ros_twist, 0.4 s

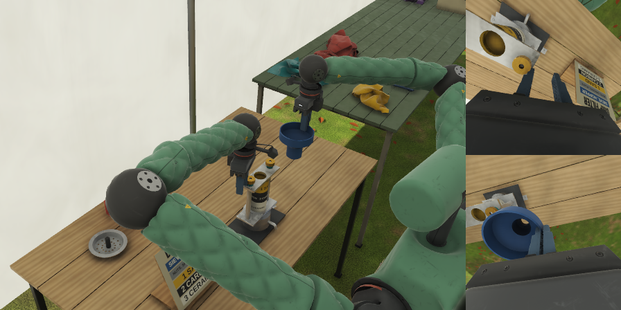R 623 -276 321, 0 0 -100, 16 -99 0, 3. L 621 22 233, -1 1 -100, -45 89 1, 36. Base. Camera -120 862 1169, 55 -59 -59, -71 -70 4

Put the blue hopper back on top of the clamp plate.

right_twist: {linear: {x: 0.000, y: -0.005, z: -0.002}, angular: {x: 0.00, y: 0.00, z: 0.00}}
right_gripper: {position: 0.000}
left_twist: {linear: {x: 0.001, y: -0.097, z: -0.002}, angular: {x: 0.00, y: 0.00, z: 0.00}}
left_gripper: {position: 0.038}
cmd_vel: {linear: {x: 0.000, y: 0.000}, angular: {z: -0.002}}
